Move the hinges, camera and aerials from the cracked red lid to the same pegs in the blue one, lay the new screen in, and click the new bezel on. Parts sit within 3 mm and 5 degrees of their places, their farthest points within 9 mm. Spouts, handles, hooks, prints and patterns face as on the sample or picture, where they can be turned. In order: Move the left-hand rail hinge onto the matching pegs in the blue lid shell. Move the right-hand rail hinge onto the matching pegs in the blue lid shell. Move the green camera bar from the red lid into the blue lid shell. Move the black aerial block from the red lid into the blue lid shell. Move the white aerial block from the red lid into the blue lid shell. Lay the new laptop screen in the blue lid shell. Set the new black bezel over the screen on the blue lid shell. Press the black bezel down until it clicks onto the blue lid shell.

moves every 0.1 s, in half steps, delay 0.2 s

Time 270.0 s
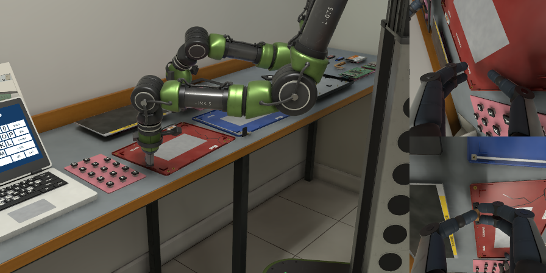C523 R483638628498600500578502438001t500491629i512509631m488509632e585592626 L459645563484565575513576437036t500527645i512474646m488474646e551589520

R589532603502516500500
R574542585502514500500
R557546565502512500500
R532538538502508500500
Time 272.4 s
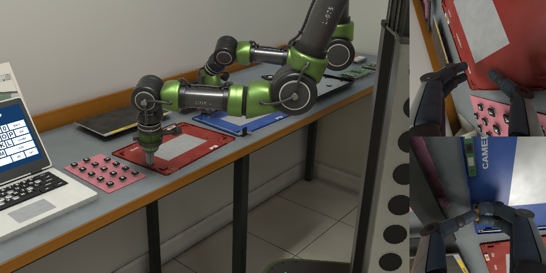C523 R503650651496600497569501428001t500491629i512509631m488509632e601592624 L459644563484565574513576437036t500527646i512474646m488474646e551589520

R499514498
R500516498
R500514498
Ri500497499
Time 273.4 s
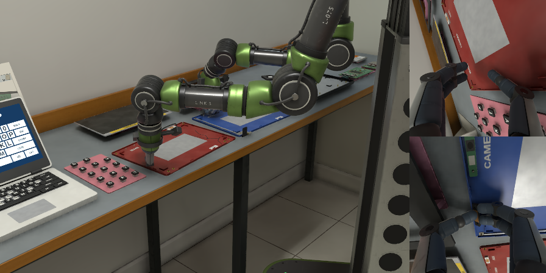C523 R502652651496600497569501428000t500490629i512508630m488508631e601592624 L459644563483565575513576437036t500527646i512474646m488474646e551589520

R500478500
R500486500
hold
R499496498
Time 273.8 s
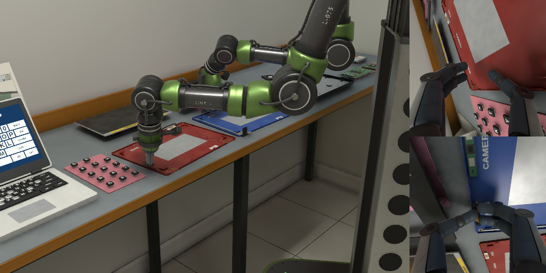C523 R503648651496600496570500428000t500491629i512508630m488508631e602592624 L459645563484565574513576437036t500527645i512474646m488474646e551589520

hold
hold
hold
R511496488502500499500 Lt500529501
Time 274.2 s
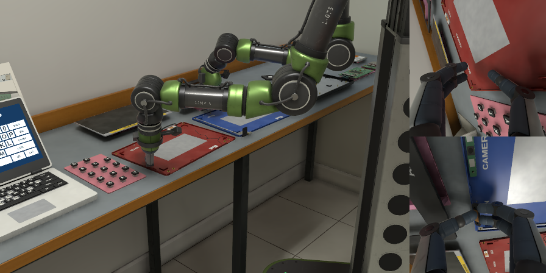C523 R503648651496600496569500428000t500491629i512508630m488508631e602592624 L459645563484565574513576437036t500527645i512474646m488474646e551589520

R524494477505502497500i500498500m500497499
R535498467506502493500
R535504465506502493500
R527510473
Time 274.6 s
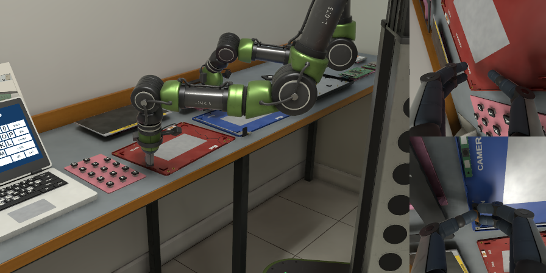C523 R506647649497600498569501428000t500491629i512508630m488508631e605591624 L459645563484565574513576437036t500527645i512474646m488474646e551589520

R516518483503500497500
R506520491
R501522496500500498500
R499516498 Lt500529502
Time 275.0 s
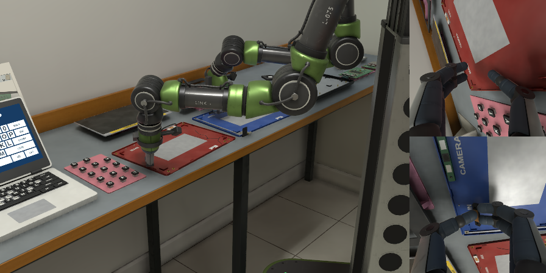C523 R510649646499600500569501427000t500491629i512508630m488508631e608591625 L459645563484565575513576437036t500527645i512474646m488474646e551589520

R499512498
hold
hold
hold
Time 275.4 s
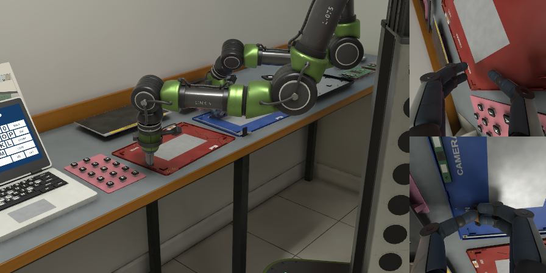C523 R510652645500600500569500427000t500491629i512508630m488508631e607591625 L459644563484565574513576437036t500527646i512474646m488474646e551589520

hold
Rt500503498i500499500m500499499
Rt500500501i500499500m500499500
Rt500498500i500502500m500502500
Rt500497500i500503500m500503500
Rt500496499i500505500m500505500
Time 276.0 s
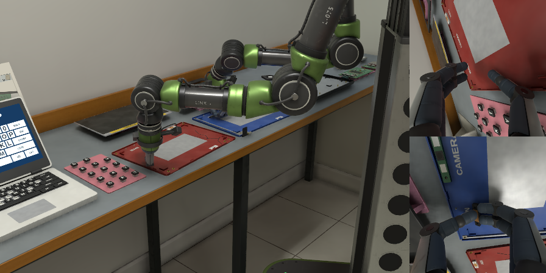C523 R510652645500600500569500427001t500490630i512508631m488508631e607591625 L459644563484565575513576437036t500527646i512474646m488474646e551589520

Rt500495500i500506500m500506500
Lt500528501
hold
Rm500501500
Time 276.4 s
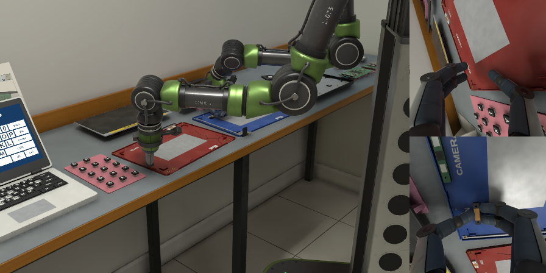C523 R510652645500600500569500427011t500485629i512513631m488514631e607591625 L459644563484565575513576437036t500527646i512474646m488474646e551589520

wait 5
R498494500
R498486500
R498474500
R500464498
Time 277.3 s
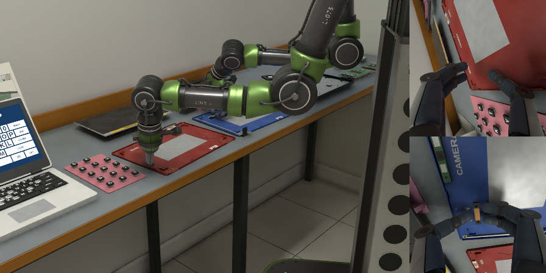C523 R510651645500600500569500427014t500484630i512515631m488515631e607591625 L459644563484565575513576437036t500527646i512474646m488474646e551589520

R499464498
R499472498
R498484500
hold
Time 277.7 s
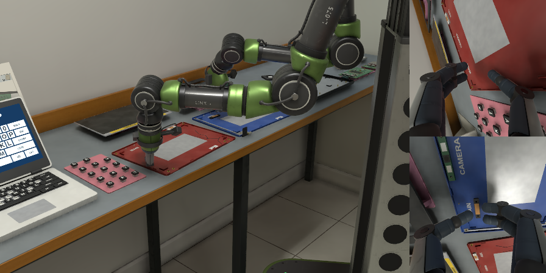C523 R510646645500600500569500427014t500484630i512515631m488515631e608591625 L459644563484565575513576437036t500527646i512474646m488474646e551589520

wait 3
Rt500503499i500498499m500498499
Rt500502500i500497500m500497500
Rt500502499i500499499m500498499
Rt500501500i500499500m500499500
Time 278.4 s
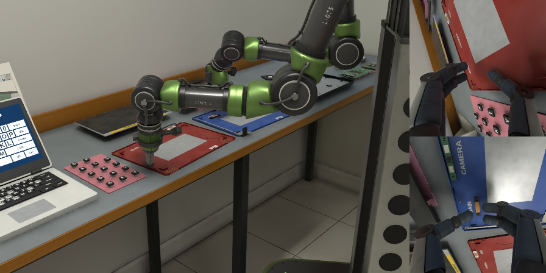C523 R510645646500600500569500427012t500485629i512514630m488514631e607591625 L459644563484565575513576437036t500527646i512474646m488474646e551589520

hold
Ri500499501 Lt500528500
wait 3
R495518495
R492534492500502500500
R492540492
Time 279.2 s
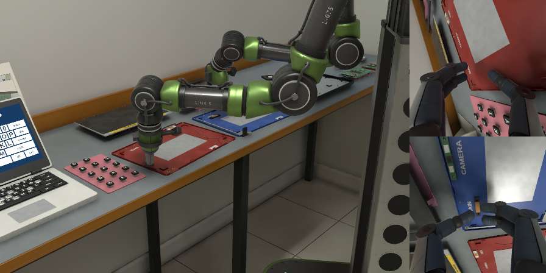C523 R510645646500600500569500427009t500487629i512512631m488513630e607591625 L459645563484565575513576437036t500527645i512474646m488474646e551589520

R493534494 Lt500529502
R497524497
R499516498
hold
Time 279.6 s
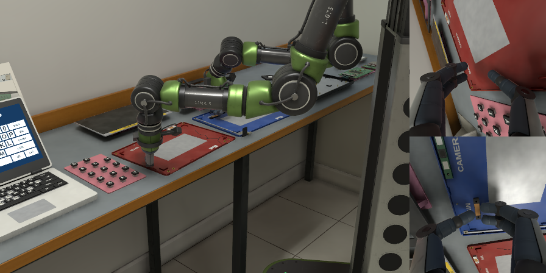C523 R509650645500600500568500427009t500487629i512512631m488513630e606591625 L459645563484565575513576437036t500527645i512474646m488474646e551589520

hold
hold
hold
Rt500505500i500495500m500495500 Lt500528502
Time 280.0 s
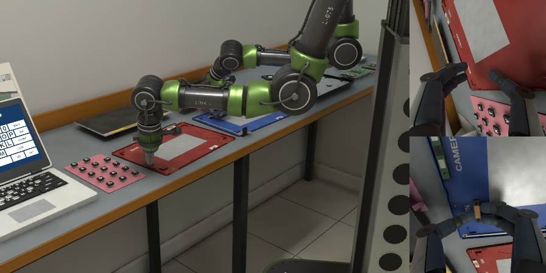C523 R509652645500600500568500427009t500487629i512512631m488513630e606591625 L459644563484565575513576437036t500527645i512474646m488474646e551589520

hold
Rt500505500i500495500m500495500
Rt500505500i500495500m500495500
Rt500501500i500499499m500500499
Rt500502498i500497497m500500499
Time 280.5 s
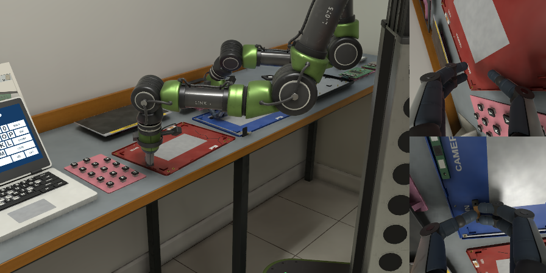C523 R509652645500600500568500427000t500491630i512509632m488507631e606591625 L459644563484565575513576437036t500527646i512474646m488474646e551589520

Rt500504496i500495495m500499498
Ri500495497
Rm500498499
R498496500
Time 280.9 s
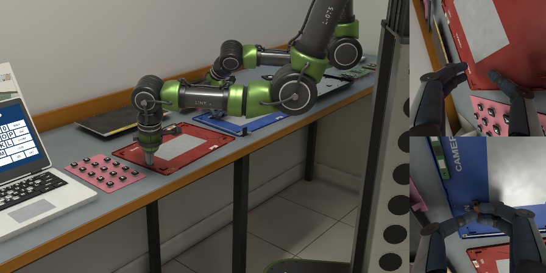C523 R509652645500600500568500427000t500491629i512510631m488506629e606591625 L459644563484565574513576437036t500527646i512474646m488474646e551589520

R498488500t500504498i500494497
R499482498
R499474498
R499466498
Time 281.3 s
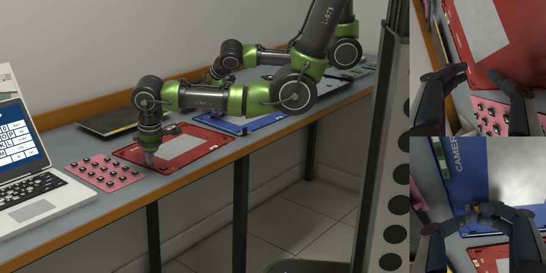C523 R509650645500600500568500427000t500492629i512510632m488505628e606591625 L459644563484565574513576437036t500527646i512474646m488474646e551589520

R499464498 Lt500529501
R498472500
hold
hold
